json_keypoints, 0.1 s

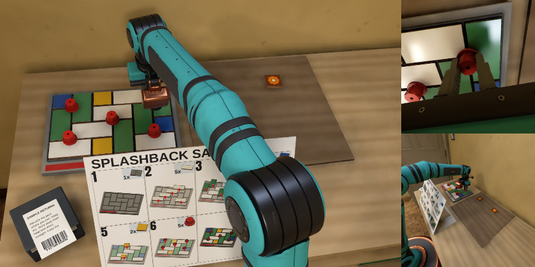R 835 82 54, 0 0 -100, -8 -100 0, 25. Base. Camera 111 231 884, 54 -24 -81, -32 -95 6
{"arm": {"points": [834.6, 82.2, 174.1, 836.7, 104.6, 54.2, 833.1, 60.1, 54.1]}, "base": [0.0, 0.0, 0.000]}

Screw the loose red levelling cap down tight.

{"arm": {"points": [834.5, 81.8, 173.8, 839.8, 98.8, 53.8, 829.7, 64.8, 53.8]}, "base": [0.0, -0.1, 0.000]}
